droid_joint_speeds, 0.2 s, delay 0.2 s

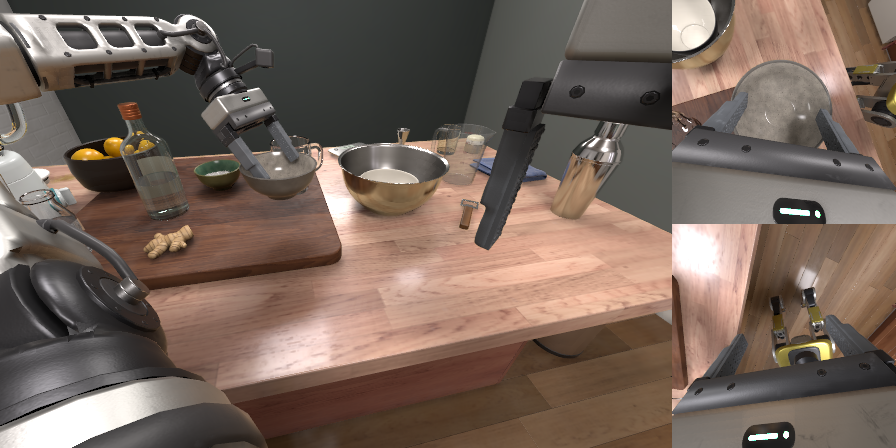R joints 131 10 -83 96 -48 98 -88, 278 30 261, 0 0 -100, 0 -100 0, 110. L joints 22 115 -21 90 -33 82 -75, 356 446 185, 24 -53 -81, -91 -42 0, 96. Torso joints 377. Camera 104 62 359, 60 58 -56, 70 -72 0

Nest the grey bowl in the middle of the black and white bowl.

[0.00, 0.00, 0.00, -0.01, 0.00, 0.01, 0.00, 0.00, -1.24, 0.37, 0.91, -0.42, 0.24, -0.48, 0.43, 0.11, -0.002]
